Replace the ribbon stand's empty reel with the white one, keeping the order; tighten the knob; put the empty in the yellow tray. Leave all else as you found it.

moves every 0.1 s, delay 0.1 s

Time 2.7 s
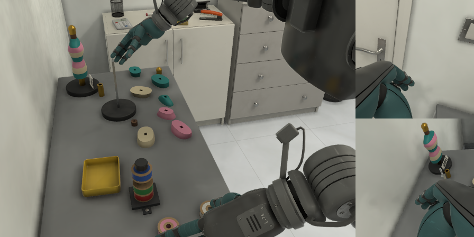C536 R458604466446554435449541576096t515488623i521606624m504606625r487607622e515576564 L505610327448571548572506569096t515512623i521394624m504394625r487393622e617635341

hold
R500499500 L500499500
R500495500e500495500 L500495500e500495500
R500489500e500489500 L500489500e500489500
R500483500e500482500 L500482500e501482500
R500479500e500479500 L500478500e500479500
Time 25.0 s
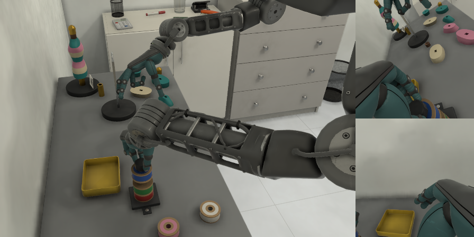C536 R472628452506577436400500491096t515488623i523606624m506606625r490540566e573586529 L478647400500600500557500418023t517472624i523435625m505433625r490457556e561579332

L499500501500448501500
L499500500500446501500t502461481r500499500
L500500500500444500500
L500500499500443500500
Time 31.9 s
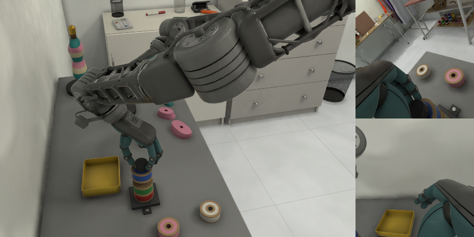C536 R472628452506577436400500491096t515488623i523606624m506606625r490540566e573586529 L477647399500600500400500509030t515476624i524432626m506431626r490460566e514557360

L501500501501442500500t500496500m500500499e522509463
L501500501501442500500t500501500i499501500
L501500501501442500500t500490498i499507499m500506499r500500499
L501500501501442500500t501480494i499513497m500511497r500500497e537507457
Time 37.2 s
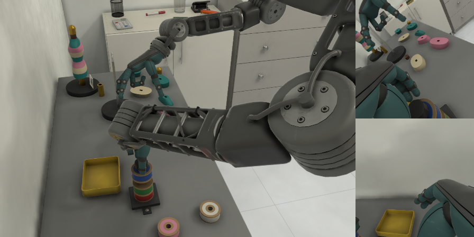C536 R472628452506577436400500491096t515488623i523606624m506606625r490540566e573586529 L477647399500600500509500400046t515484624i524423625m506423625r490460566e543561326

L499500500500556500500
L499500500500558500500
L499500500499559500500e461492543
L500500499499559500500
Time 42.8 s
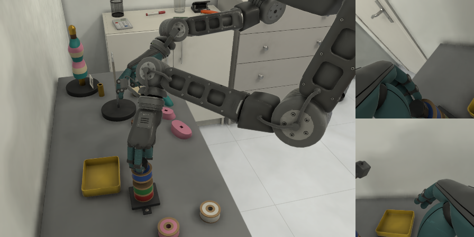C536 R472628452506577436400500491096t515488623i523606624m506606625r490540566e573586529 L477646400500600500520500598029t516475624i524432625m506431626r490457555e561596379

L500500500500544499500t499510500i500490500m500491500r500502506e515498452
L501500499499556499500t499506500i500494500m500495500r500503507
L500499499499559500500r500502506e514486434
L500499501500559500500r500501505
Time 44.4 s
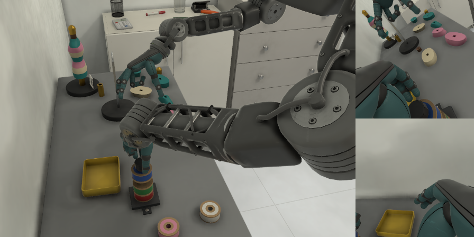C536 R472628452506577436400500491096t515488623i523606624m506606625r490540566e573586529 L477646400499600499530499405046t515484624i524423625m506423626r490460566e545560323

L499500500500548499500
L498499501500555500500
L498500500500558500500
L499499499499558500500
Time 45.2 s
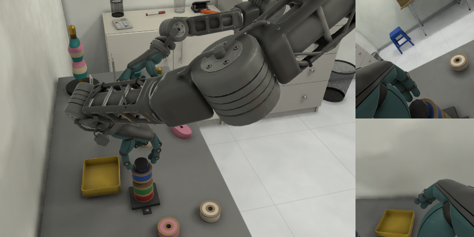C536 R472628452506577436400500491096t515488623i523606624m506606625r490540566e573586529 L477646399500600502408501461046t515484624i524423625m506423626r490460566e520559348

L499501499498559501500
L498500499498549501500
L499500499499528500500
L500500499
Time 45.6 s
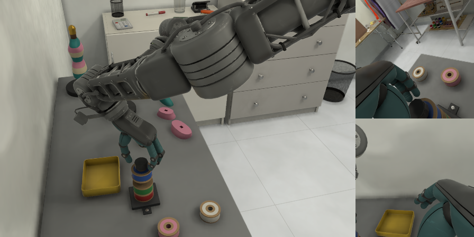C536 R472628452506577436400500491096t515488623i523606624m506606625r490540566e573586529 L477646399500600501405500531046t515484624i524423625m506423626r490460566e513556360

hold
hold
L500500500500498500500t500496500i500505500m500505499
Lt500495500
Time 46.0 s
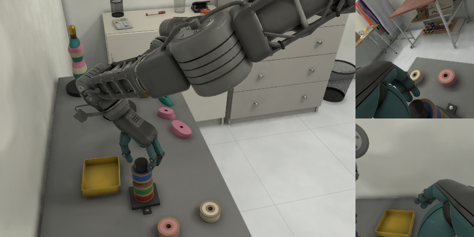C536 R472628452506577436400500491096t515488623i523606624m506606625r490540566e573586529 L477646399500600500406500534046t515484624i524423625m506423626r490460566e512555361

L500500500500497500500i500505500m500505500
L500500500500497500500t500496500i500505500m500504500
L500500500500496500500t500497500i500505500m500504500
L500500500500493500500t500497500i500505500m500505500
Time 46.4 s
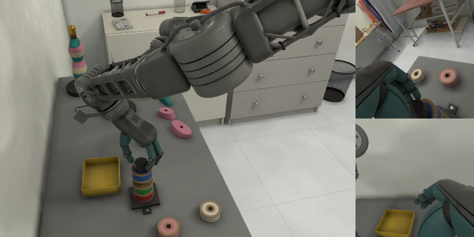C536 R472628452506577436400500491096t515488623i523606624m506606625r490540566e573586529 L477646399501600500405500530034t515479624i524430625m506429625r490460566e513556361

L500500500500475501500t500497500i500505500m500504500e504502491
L500500500500456501500t500496500i499500500m500499500
L499500499500444500500i499499500m500499500
L500500500501442500500t500492498i499505498m500506498r500499499e521509464
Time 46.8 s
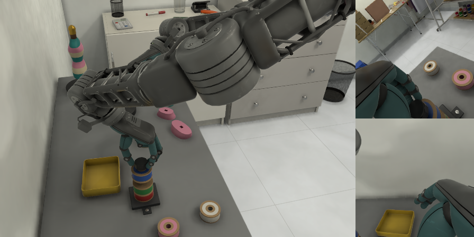C536 R472628452506577436400500491096t515488623i523606624m506606625r490540566e573586529 L477646399500600500401500489029t515475624i524432626m506431625r490460566e515557357

L501500501501442500500t501482495i499512497m500512496r500500497
L501500501501442500500t502474491i498516495m499515494
L500500501501442500500i498514496m499514495r500500497e536506456
L500499502501442501500t502474491i498514496r500500497
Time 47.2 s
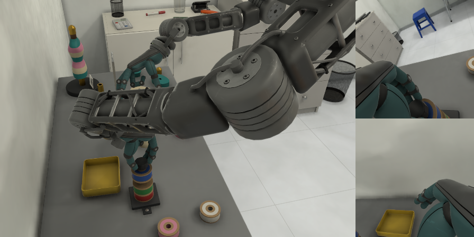C536 R472628452506577436400500491096t515488623i523606624m506606625r490540566e573586529 L477646399500600500439500421025t516474624i524434625m506433625r490460563e525561342

L500499502501443501500r500500497
L500499502501444500500r500500497e535498468
L500499502501450500500
L500499502501457500500r500499497e527503484
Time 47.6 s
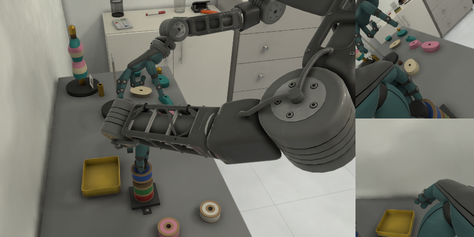C536 R472628452506577436400500491096t515488623i523606624m506606625r490540566e573586529 L477646399500600499512499401025t515474624i524435625m506433625r490460560e540561327

L501499502501462501500e530514492
L501499502501462500500
L500499502501462500500t503473490r500499499
L499499501501461500500
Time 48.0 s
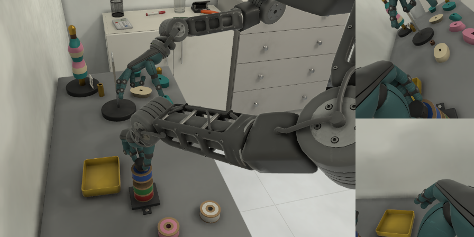C536 R472628452506577436400500491096t515488623i523606624m506606625r490540566e573586529 L478646400500600499561499421024t514474624i524436625m506433625r490459557e551564323

L499499501500457500500
L499499501500451500500t505474491r500499499
L499498501500446501500
L499498500500443501500
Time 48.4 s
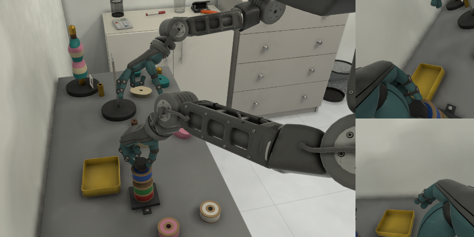C536 R472628452506577436400500491096t515488623i523606624m506606625r490540566e573586529 L477646400501600500595500470024t514473624i525435625m506433625r490458556e563576329

L499498500500441500500
L499498500500440500500e503531560
L499498500499440500500
L499498500499441500500
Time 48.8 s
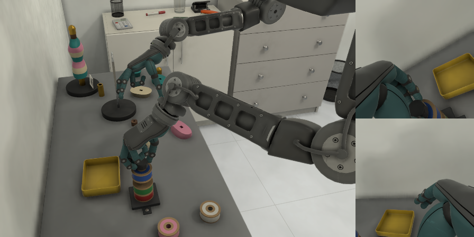C536 R472628452506577436400500491096t515488623i523606624m506606625r490540566e573586529 L477646400500600501588500547024t515473624i525435625m506433625r490457556e570591349

L499498500500441499500e482512566
L499497500500441499500
L500497500499455499500
L500498501499476499500
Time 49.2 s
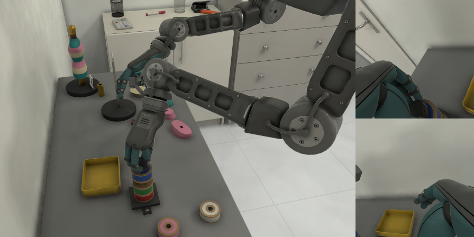C536 R472628452506577436400500491096t515488623i523606624m506606625r490540566e573586529 L477646400499600501528500596024t516473624i525435625m506433625r490457556e564596374

hold
hold
hold
L500498501500501500500t502481494i498509497m500510496
L500498501500502500500t500494499i499503499m500503499
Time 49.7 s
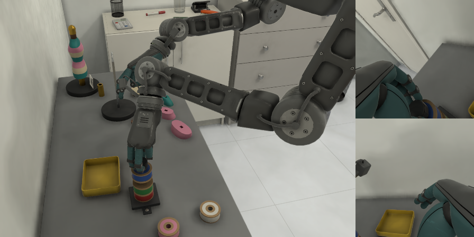C536 R472628452506577436400500491096t515488623i523606624m506606625r490540566e573586529 L477646400500600500517500599024t516473624i525435625m506433625r490457556e561596381

L500498500500504500500t500501500i500499500m500499500
L500498500500508499500t500504500i500497500m500497500
L500498500500525500500t500505500i500495500m500495500
L500500500500544500500t500510500i500489500m500489500r500502505e516499451
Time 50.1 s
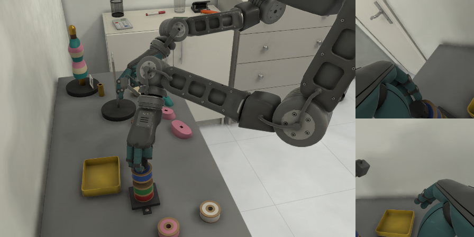C536 R472628452506577436400500491096t515488623i523606624m506606625r490540566e573586529 L477645400500600500522500598029t516476624i525433625m506431626r490457556e562596379

L502501499499556500500t499507500m500492499r500503506
L501501499499559500500i499495500m501496499r500502508
L501500500500559499500e510480435
L502501500500559499500r500500504
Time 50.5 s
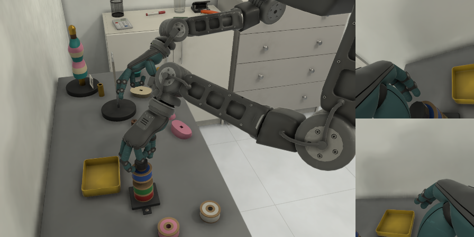C536 R472628452506577436400500491096t515488623i523606624m506606625r490540566e573586529 L476645400500600499578501562046t515484624i524423625m506422625r490460562e568594359

L501500499500559500500
L502501500501559500500e487463445
L501500500501556500500
L500500499500553499500
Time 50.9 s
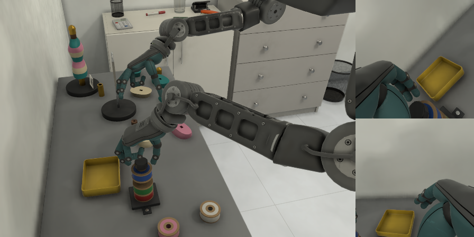C536 R472628452506577436400500491096t515488623i523606624m506606625r490540566e573586529 L477646400500600499599500486046t515484624i524423625m507422625r490460566e567583336

L500500500500548499500
L500500499501543500500
L500501498501540500500
L499501498500539499500
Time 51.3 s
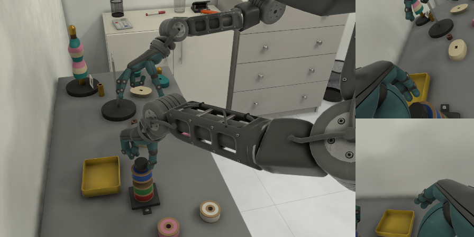C536 R472628452506577436400500491096t515488623i523606624m506606625r490540566e573586529 L478645400500600499569500427046t515484624i524423625m507422625r490460566e555568324

L498500499500539499500
L498500500500539499500
L500501499500544500500
L499500500500551500500
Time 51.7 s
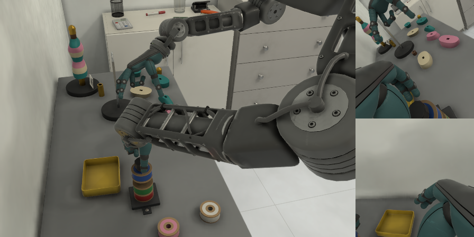C536 R472628452506577436400500491096t515488623i523606624m506606625r490540566e573586529 L477646400500600499522499402046t515484624i524423625m507422625r490460566e544561325

L499500500500557500500
L498499500500559500500
L499500500499559499500e459493543
L499501499499559500500
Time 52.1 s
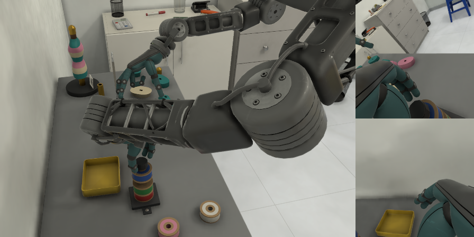C536 R472628452506577436400500491096t515488623i523606624m506606625r490540566e573586529 L477646400499600501459500409046t515484624i524423625m507422625r490460566e531562337

L499501499499559500500
L500501499499559500500e473490541
L499500499498559500500
L498500499498558501500
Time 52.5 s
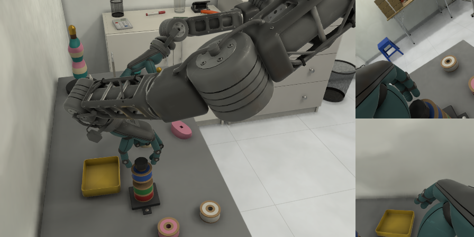C536 R472628452506577436400500491096t515488623i523606624m506606625r490540566e573586529 L477646399500600502403501476046t515484624i524423625m507422625r490460566e517559353

L499501499498542501500
L500501499499521500500
hold
hold
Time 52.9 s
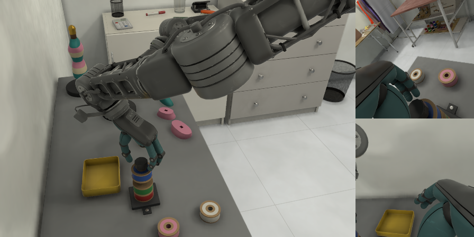C536 R472628452506577436400500491096t515488623i523606624m506606625r490540566e573586529 L477646399500600500406500533046t515484624i524423625m507422625r490460566e513556361

hold
L501500501500499500500t500495500i500505500m500504500
L500500500500498500500
L500500500500497500500i500505500m500504500
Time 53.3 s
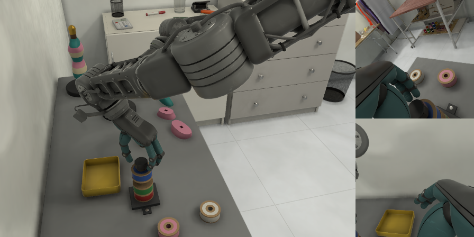C536 R472628452506577436400500491096t515488623i523606624m506606625r490540566e573586529 L477646399501600500406501533042t515482624i524425625m507424625r490460566e513556361

L500500500500497501500t500496500i500505500m500504500
L500500500500496501500i500505500m500504500
L500500500500492500500t500497500i500505500m500504500
L500500500500475500500t500496500i500505500m500504500e504502492
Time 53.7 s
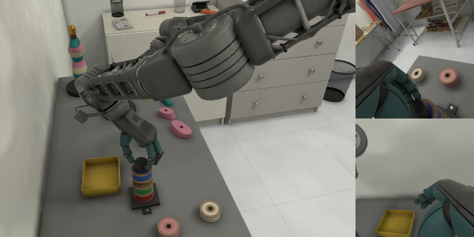C536 R472628452506577436400500491096t515488623i523606624m506606625r490540566e573586529 L477646399500600500404500528032t515478624i524431625m507429625r490460566e513556360

L500500500501456500500i500501500m500504501
L500500500501444500500t500496500m500501500
L500501500501442500500t500501500i500503499e522509464
L500500501500442500500t501491498i499508498m499505498r500500499
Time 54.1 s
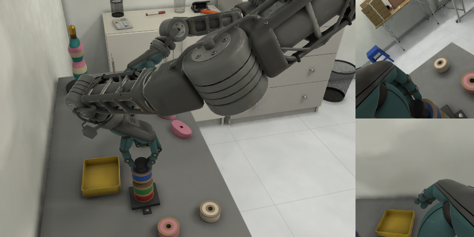C536 R472628452506577436400500491096t515488623i523606624m506606625r490540566e573586529 L477646399500600500405500469028t515475624i524432626m507431626r490460566e517559354

L500500501501442500500t502480494i498513496m499510496r500500497
L501500501501442500500t502472491i497516496m499514495e537507457
L501499501501442500500i498515496r500500497
L500499502501443500500t502473491r500500497
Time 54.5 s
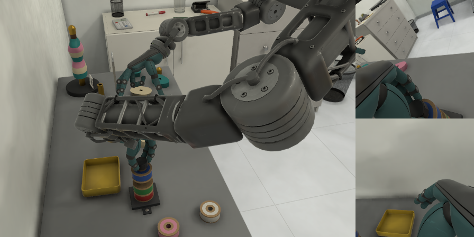C536 R472628452506577436400500491096t515488623i523606624m506606625r490540566e573586529 L477646399500600499456500410025t515474624i524434625m506433625r490460563e529562338

L500499502501445501500i498515495
L500499502501450501500r500500497e536505477
L501499502501455500500e534510486
L500499502501459500500r500499497
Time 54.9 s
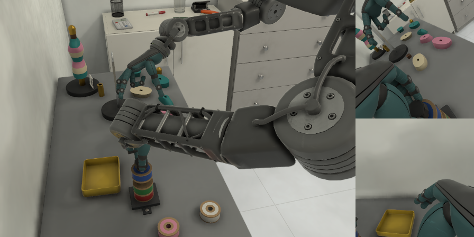C536 R472628452506577436400500491096t515488623i523606624m506606625r490540566e573586529 L477646399500600499527499404025t514474624i524435625m506433625r490460560e544563326

L500499502501460500500
L500499501501460501500
L500499502501459500500r500499498
L500499501500454500500
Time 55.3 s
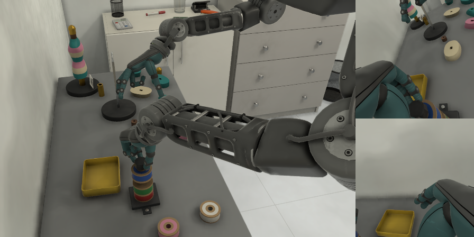C536 R472628452506577436400500491096t515488623i523606624m506606625r490540566e573586529 L477646400500600500573500432024t513474624i524435625m506433625r490459557e556568324

L499499501500449500500
L499498500500445501500t505473491r500498499
L499498500500442500500
L499498500500441500500e510535558
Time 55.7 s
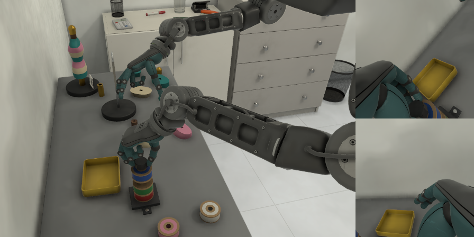C536 R472628452506577436400500491096t515488623i523606624m506606625r490540566e573586529 L477646400500600501600500495024t514473624i524435625m506433625r490457555e568583336

L499498500499440500500
L499498499499441500500
L499498500499441499500e486515566
L499498499500441499500
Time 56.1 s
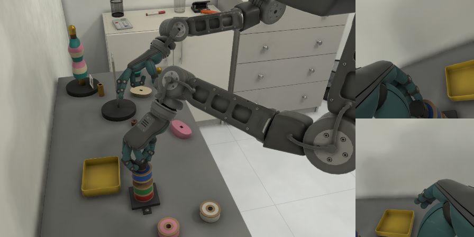C536 R472628452506577437400500491096t515488623i523606624m506606625r490540566e573586529 L477646400500600501573500568024t515473624i524435625m506433625r490456555e570595360

L500497500499443499500
L500497500499462500500
L500497501499483500500
hold
